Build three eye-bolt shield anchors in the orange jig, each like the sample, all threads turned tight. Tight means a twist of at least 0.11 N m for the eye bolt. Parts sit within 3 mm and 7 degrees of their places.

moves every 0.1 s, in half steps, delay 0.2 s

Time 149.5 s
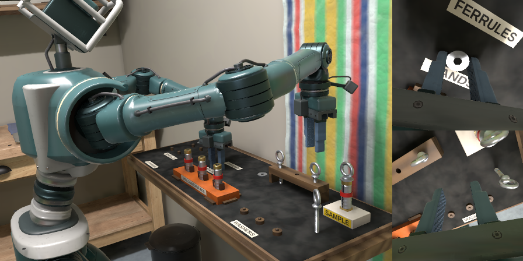C515 R565581480500600500524500403034e519533420 L508621567499600500569500427029e448547608

L477420484
L462414477
L447420468e476448513
L435430460
L432448456
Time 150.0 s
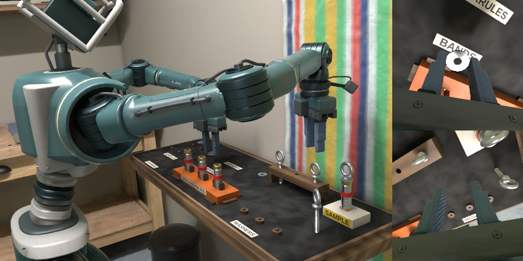C515 R565581480500600500524500403034e519533420 L502603564500600500569500427029e444536610

L438470459
L450490469
L469506481
L486510491
L495508497
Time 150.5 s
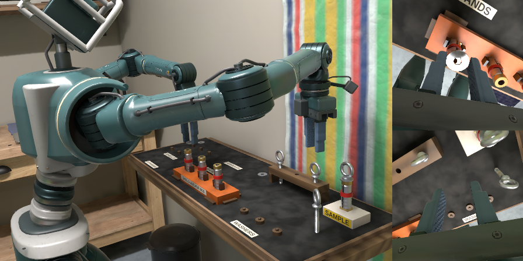C515 R565581480500600500524500403034e519533420 L487593554500600500569500427029e440531612

hold
hold
hold
L503508499
L503514499
L500516500
